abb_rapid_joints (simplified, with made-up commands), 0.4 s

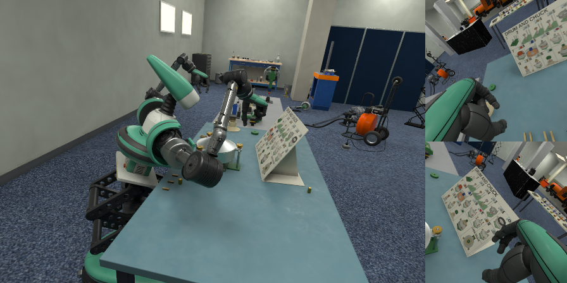R joints 148 85 -67 117 107 -96 30, 418 -303 317, 13 13 -98, 97 20 16, 43, tips 14 14 126, 22 82 128, 6 61 118, -10 40 66, -21 39 60. L joints 144 85 -63 117 107 -97 30, 415 302 312, 12 -13 -98, -97 19 -14, 11, tips 15 -28 125, 15 -66 125, 7 -43 74, -10 -40 66, -21 -39 60. Torso joints 82. Base. Camera -91 -1146 598, 35 86 -37, 93 -35 8
T_ROB_R: MoveAbsJ [148.5,84.6,-67.3,116.7,106.9,-96.5,29.5], v10, fine, tool0;
T_ROB_R: g_MoveTo 42.8;
T_ROB_R: Set_thumb [14.5,13.9,126.1];
T_ROB_R: Set_index [22.5,81.9,127.7];
T_ROB_R: Set_middle [5.6,61.5,117.9];
T_ROB_R: Set_ring [-9.6,39.9,66.2];
T_ROB_R: Set_little [-21.0,39.4,59.8];
T_ROB_L: MoveAbsJ [143.8,84.9,-62.6,117.4,106.9,-97.2,30.5], v10, fine, tool0;
T_ROB_L: g_MoveTo 11.2;
T_ROB_L: Set_thumb [15.1,-28.3,124.6];
T_ROB_L: Set_index [15.0,-65.6,125.4];
T_ROB_L: Set_middle [6.5,-43.3,73.9];
T_ROB_L: Set_ring [-9.8,-40.1,66.1];
T_ROB_L: Set_little [-21.5,-39.1,59.5];
Set_torso [81.7];
Set_base [0.0,0.0,0.0];

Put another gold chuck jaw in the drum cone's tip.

T_ROB_R: g_MoveTo 71.8;
T_ROB_R: Set_thumb [15.0,-11.6,123.4];
T_ROB_R: Set_index [15.9,105.3,123.9];
T_ROB_R: Set_middle [6.0,43.8,75.1];
T_ROB_R: Set_ring [-9.6,39.9,66.3];
T_ROB_R: Set_little [-20.7,39.4,59.9];
T_ROB_L: Set_thumb [15.1,-27.6,124.1];
T_ROB_L: Set_index [15.0,-65.6,125.7];
T_ROB_L: Set_middle [6.2,-43.5,74.1];
T_ROB_L: Set_ring [-9.8,-40.0,65.7];
T_ROB_L: Set_little [-21.1,-39.1,59.4];
Set_base [0.1,0.0,0.0];
